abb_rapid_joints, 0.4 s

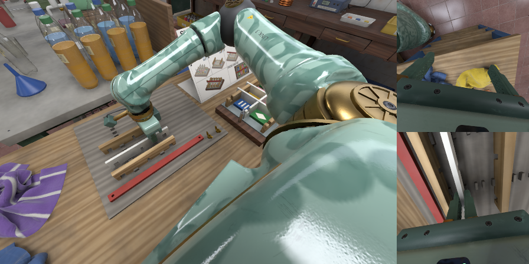R joints 106 38 -113 111 112 -84 15, 452 -163 875, 0 0 -100, 99 -15 0, 7. L joints 82 128 -72 117 135 -107 -10, 205 578 1012, 1 0 -100, 58 82 1, 110. Torso joints 285. Base. Head -48 54. Camera 137 -54 1310, 39 -44 -81, -74 -67 0
T_ROB_R: MoveAbsJ [105.9,38.0,-112.9,111.3,111.6,-83.6,15.5], vmax, fine, tool0;
T_ROB_R: g_MoveTo 7.3;
T_ROB_L: MoveAbsJ [82.4,127.5,-72.3,117.3,135.1,-106.8,-9.9], vmax, fine, tool0;
T_ROB_L: g_MoveTo 110.0;
Set_torso [284.8];
Set_base [0.0,0.0,0.0];
Set_head [-47.9,54.1];

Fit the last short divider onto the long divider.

T_ROB_R: MoveAbsJ [118.7,46.8,-112.6,118.9,124.4,-91.5,21.1], vmax, fine, tool0;
T_ROB_R: g_MoveTo 0.0;
T_ROB_L: MoveAbsJ [82.4,127.6,-72.3,117.4,135.1,-106.8,-9.9], vmax, fine, tool0;
